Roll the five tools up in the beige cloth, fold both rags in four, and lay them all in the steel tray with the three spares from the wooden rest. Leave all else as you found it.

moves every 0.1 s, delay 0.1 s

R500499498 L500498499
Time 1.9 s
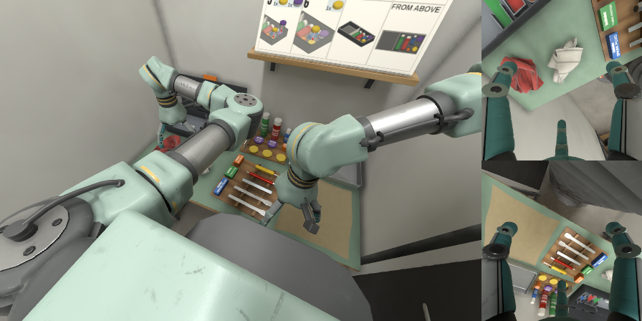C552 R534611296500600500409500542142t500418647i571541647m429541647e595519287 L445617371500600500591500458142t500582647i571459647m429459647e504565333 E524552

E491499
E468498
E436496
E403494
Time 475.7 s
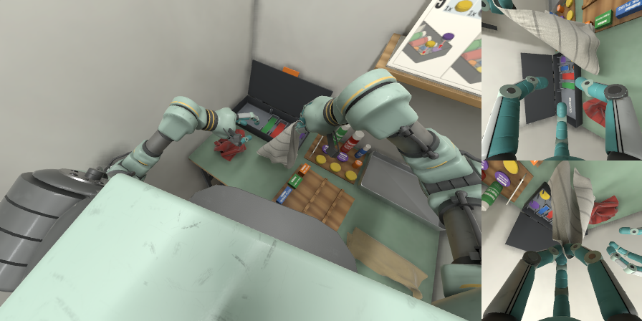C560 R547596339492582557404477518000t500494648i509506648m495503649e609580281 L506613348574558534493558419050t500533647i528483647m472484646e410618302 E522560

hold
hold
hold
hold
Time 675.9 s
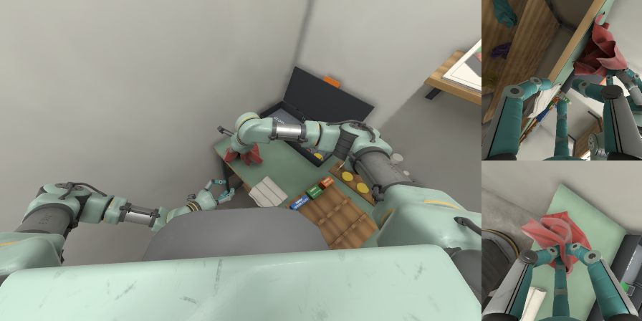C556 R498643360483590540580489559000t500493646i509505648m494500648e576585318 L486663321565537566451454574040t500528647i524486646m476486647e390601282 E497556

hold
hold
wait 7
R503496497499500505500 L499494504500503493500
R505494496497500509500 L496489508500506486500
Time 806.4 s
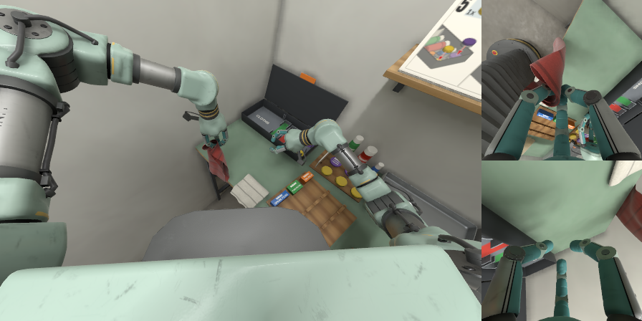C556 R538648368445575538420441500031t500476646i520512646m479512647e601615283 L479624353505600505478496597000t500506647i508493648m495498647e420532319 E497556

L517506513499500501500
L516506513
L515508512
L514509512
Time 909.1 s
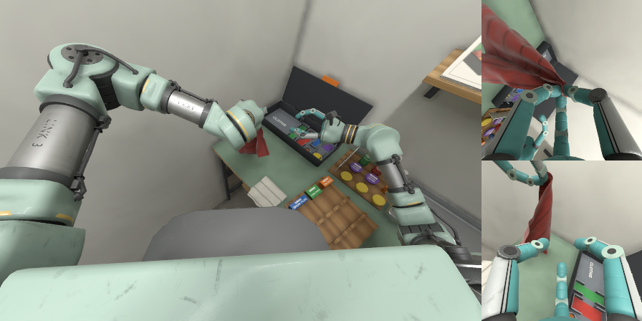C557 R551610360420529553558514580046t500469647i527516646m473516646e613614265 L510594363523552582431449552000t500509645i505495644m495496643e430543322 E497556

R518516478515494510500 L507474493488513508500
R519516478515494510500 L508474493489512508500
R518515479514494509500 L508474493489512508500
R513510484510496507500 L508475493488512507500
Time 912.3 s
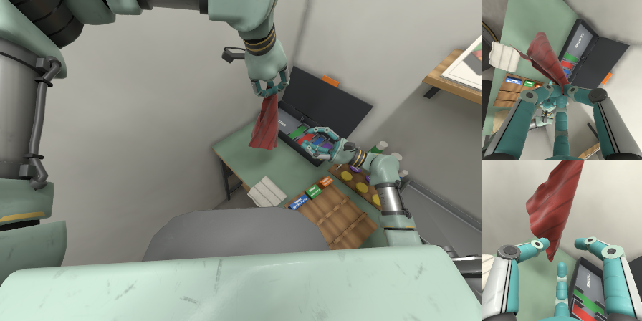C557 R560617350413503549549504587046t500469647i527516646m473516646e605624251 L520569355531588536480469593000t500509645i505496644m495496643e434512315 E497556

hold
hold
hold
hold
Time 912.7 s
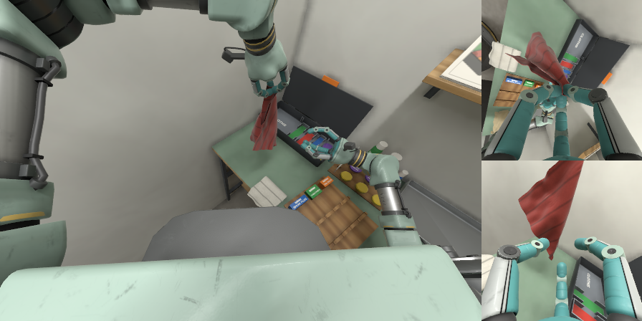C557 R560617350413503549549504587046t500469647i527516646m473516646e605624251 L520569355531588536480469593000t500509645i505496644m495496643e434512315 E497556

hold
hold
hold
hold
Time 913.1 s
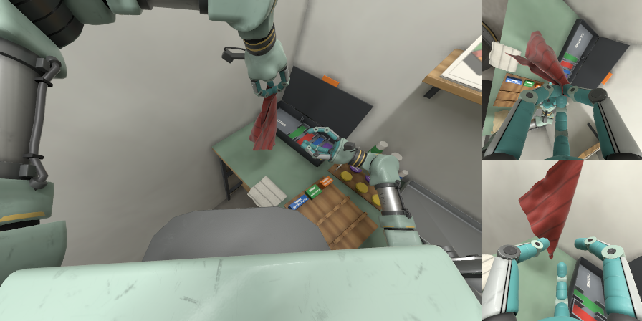C557 R560617350413503549549504587046t500469647i527516646m473516646e605624251 L520569355531588536480469593000t500509645i505496644m495496643e434512315 E497556

hold
hold
hold
hold
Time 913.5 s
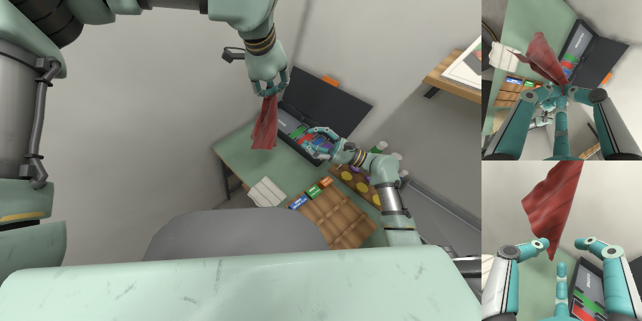C557 R560617350413503549549504587046t500469647i527516646m473516646e605624251 L520569355531588536480469593000t500509645i505496644m495496643e434512315 E497556

hold
hold
hold
hold
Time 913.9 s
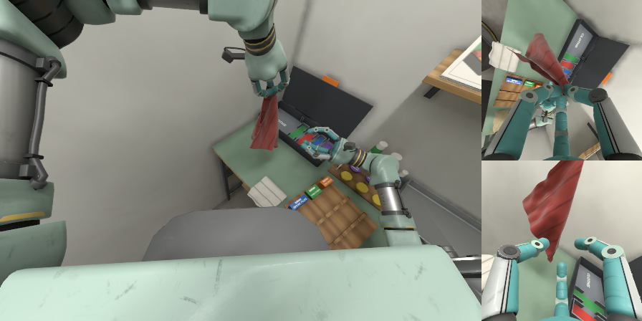C557 R560617350413503549549504587046t500469647i527516646m473516646e605624251 L520569355531588536480469593000t500509645i505496644m495496643e434512315 E497556

hold
hold
hold
hold
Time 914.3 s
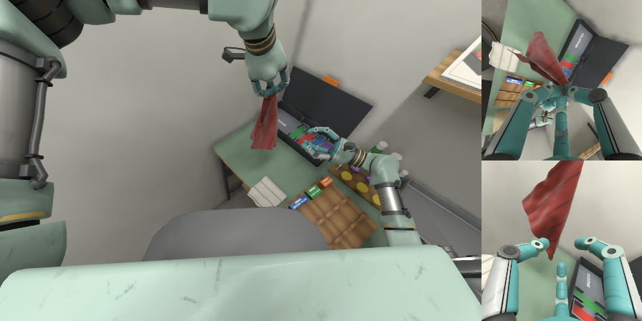C557 R560617350413503549549504587046t500469647i527516646m473516646e605624251 L520569355531588536480469593000t500509645i505496644m495496643e434512315 E497556

hold
hold
hold
hold
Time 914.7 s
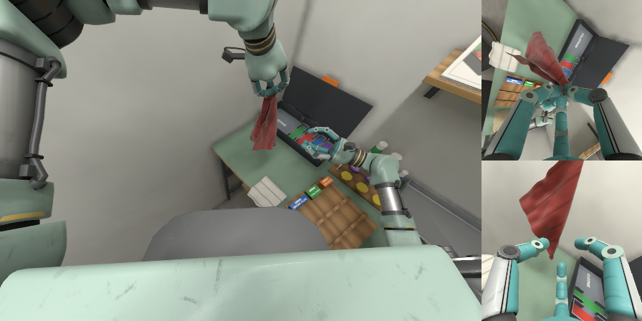C557 R560617350413503549549504587046t500469647i527516646m473516646e605624251 L520569355531588536480469593000t500509645i505496644m495496643e434512315 E497556

hold
R496498498501501500500 L498498500500495500500
R493498497502502499500 L497498501499489499500
R491498495503503499500 L497498502499485499500
R490498495503503499500 L497498503499483499500
R490498495503503499500 L497498503500482499500
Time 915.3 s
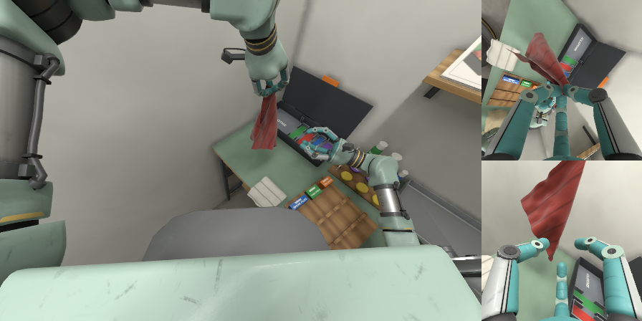C557 R559617350414503551551502586046t500469647i527516646m473516646e604625250 L520569356528588538472470591000t500509645i505496644m495496643e435510314 E497556

R490499496503502499500 L497497503500482499500
R490499496504502500500e486508496 L496498504500482500500e516486494
R490499496504503500500e485508496 L497498504499482500500
R490498495503503500500e486508495 L497498503499482500500
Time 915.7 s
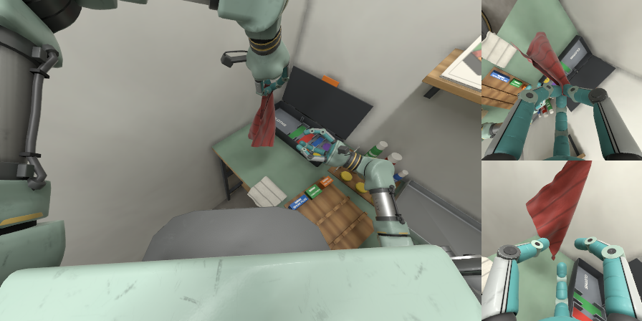C556 R556617349415502553553499585046t500469647i527516646m473516646e601627248 L519568358521588542454471584000t500509645i505496644m495496643e439506313 E497556

R491498495503503499500 L497498503499482499500
R491499495503502499500 L497498503500482499500
R490499495503502499500 L496498503500482499500
R490499496503503499500 L497498503500482499500
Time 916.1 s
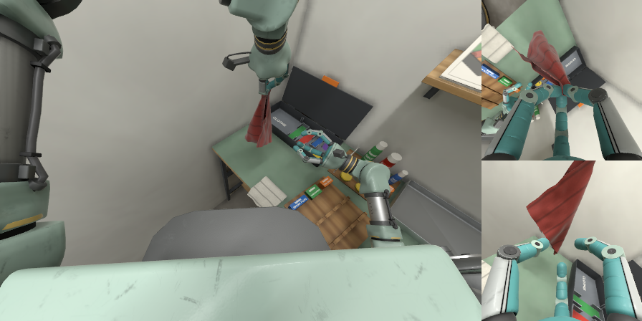C556 R553618348417500556556495583046t500469647i527516646m473516646e597630245 L518569359512589544437472573000t500509645i505495644m495497643e445502311 E497556

R490498496503503499500 L497498504499482499500
R490498496503503500500 L497497504499483499500i474517476
R491498495503503500500 L496497504499483499500
R490499495503502500500 L497498503499483499500
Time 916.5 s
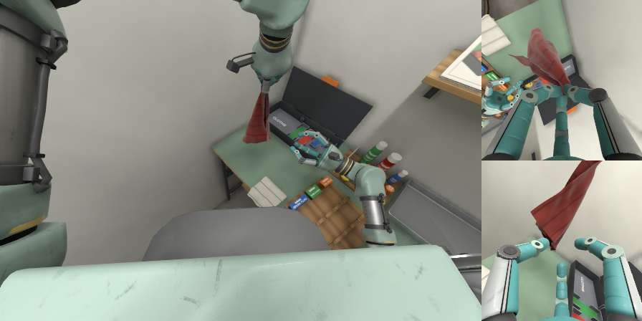C556 R550618347419499559558492581046t500469647i527516646m473516646e593631243 L517568361504589545424473559000t500509645i505495644m495497643e450500309 E497556

R490499495503502499500 L497498503500482500500
R490498496504503499500 L497498504500482500500
R490498496 L497498504500482499500
R491499496503503499500 L497498504499482499500
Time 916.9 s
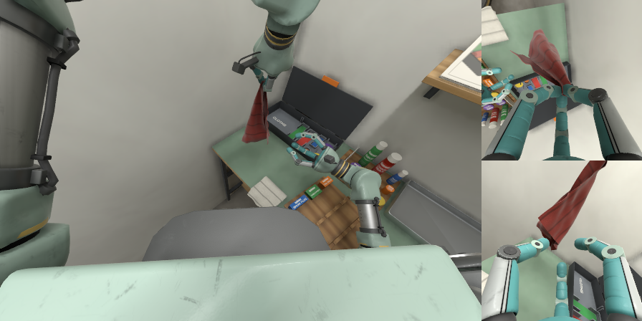C556 R547617346421497561561489578046t500469647i527516646m473516646e589634240 L516568363494589544412474540000t500509645i505495644m495497644e458498307 E497556

R490499495503503499500 L497498504499482499500
R490499495503503499500 L497498504499482500500
R490498495503503499500 L497497504500483499500
R491498496503502499500 L497497504500483499500e515510503
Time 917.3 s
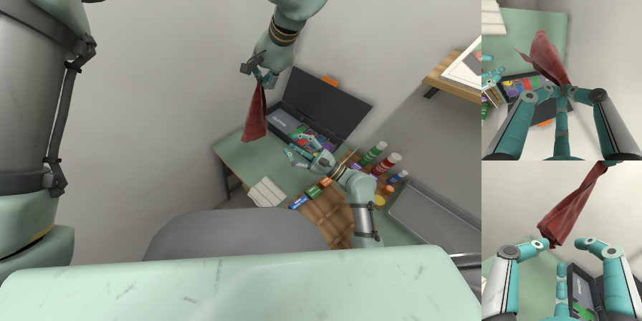C556 R545618345423496563563486576046t500469647i527516646m473516646e585635239 L515568364487590542406476524000t500509645i505495644m494497644e462498306 E497556

R490498496503502500500 L497497504500483499500e512515507
R490499496503502500500 L497498504499482499500e512518508
R490499496503503500500 L496499505499483499500e513518508
L497499503500488500500e510514505
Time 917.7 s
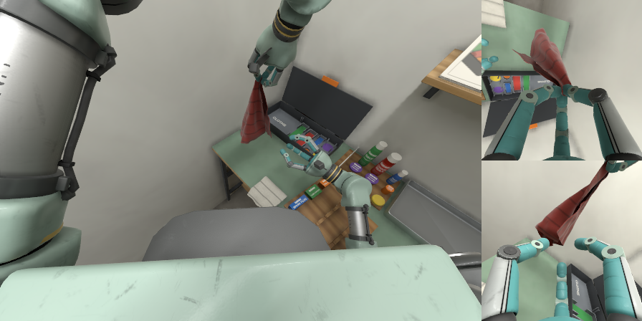C557 R544617342425494565565483574046t500469647i527516646m473516646e583636235 L516567364481590538403477506000t500509645i504495644m494497644e468501306 E497556

L498499500500493500500
hold
hold
hold
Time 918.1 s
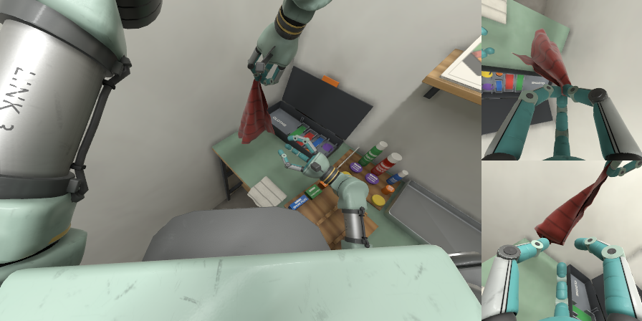C556 R540618343426493567567482572046t500469647i527516646m473516646e579637235 L514568367477591535403477495000t500509645i504495644m494497644e468504308 E497556

hold
hold
hold
L497499499
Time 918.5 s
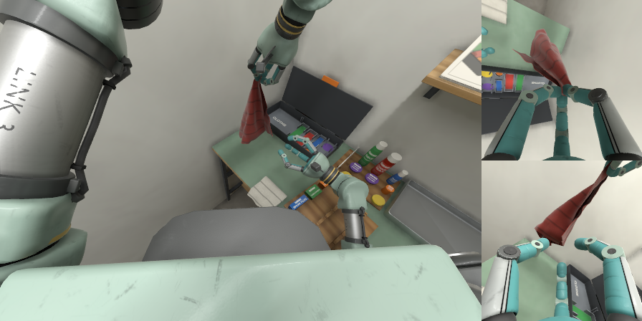C556 R540618343426493566566482572046t500469647i527516646m473516646e579637235 L514568367477591535403477495000t500509645i504495644m494497644e468504308 E497556

hold
hold
hold
hold
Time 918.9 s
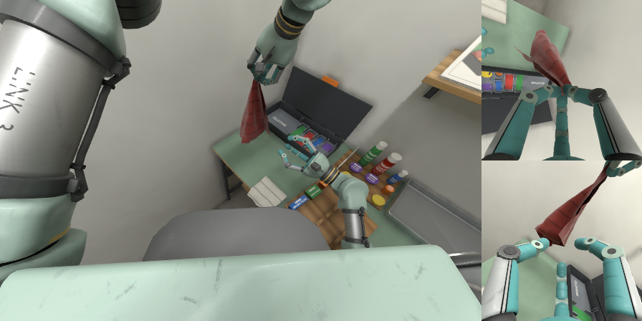C556 R540618343426493566566482572046t500469647i527516646m473516646e579637235 L513568367476591535403477495000t500509645i504495644m494497644e468504308 E497556

hold
hold
hold
hold
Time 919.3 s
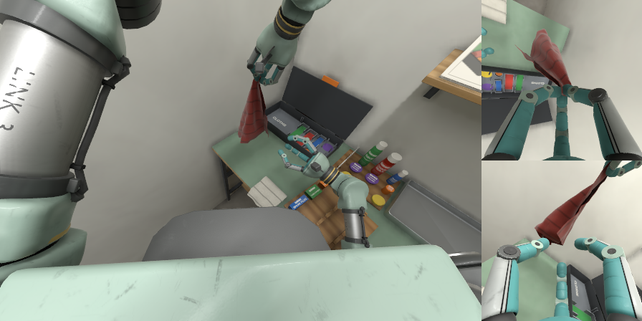C556 R540618343426493566566482572046t500469647i527516646m473516646e579637235 L513568367477591535403477495000t500509645i504495644m494497644e468504308 E497556

hold
hold
hold
hold
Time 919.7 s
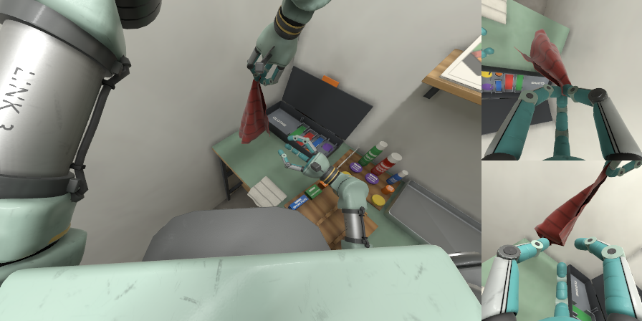C556 R540618343426493566566482572046t500469647i527516646m473516646e579637235 L513568367477591535403477495000t500509645i504495644m494497644e468504308 E497556

R491499501502502498500
R483498503504503496500e478505504
R477498505506505494500e471507504
R476498506506506494500e469507505
R477498507506506494500e471506505
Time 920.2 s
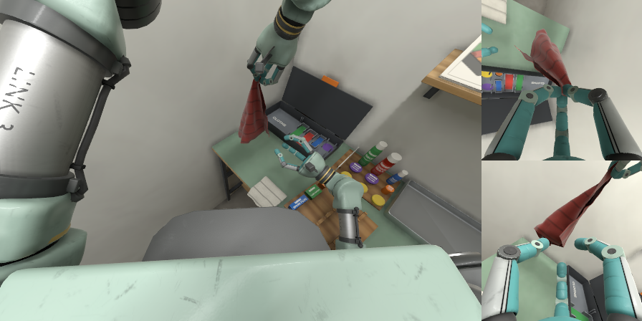C557 R537617343428493569568476569046t500469647i527516646m473516646e572639234 L515567365477591535403477495000t500509645i504495644m494497644e470504307 E497556

R479498508506506494500e472505505
R482498508506506494500e473503506
R485498509505506494500e475503507
R487497510504505495500e478502509
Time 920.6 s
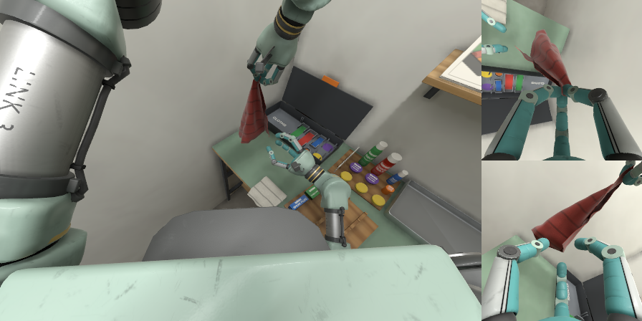C556 R530618347432493573570468563046t500469647i527516646m473516646e564640237 L514568367477591535403477495000t500509645i504495644m494497644e468504308 E497556

R488497510504504496500
R490496511503503496500
R492496511503502497500
R494495512502502497500
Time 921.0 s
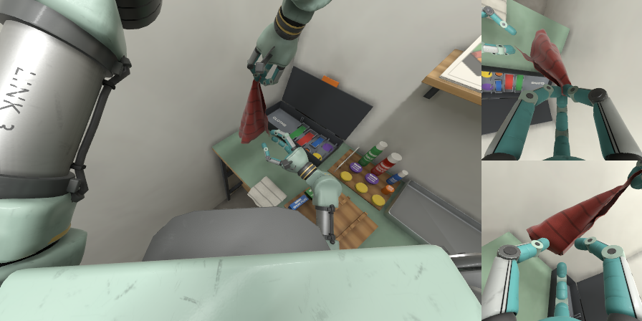C556 R526617351435493576572462558046t500469647i527516646m473516646e558641239 L514568367477591535403477495000t500509645i504495644m494497644e468504308 E497556

R495495512502503498500
R497495512502503497500
R498494512503503497500
hold
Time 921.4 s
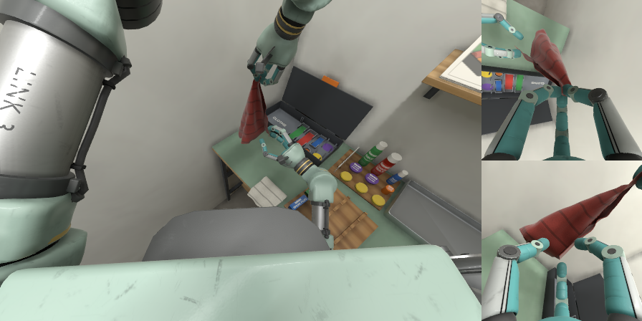C556 R525616355437493577572458555046t500469647i527516646m473516646e555641243 L514568367476591535403477495000t500509645i504495644m494497644e468504308 E497556

R499497504
hold
hold
R499498499
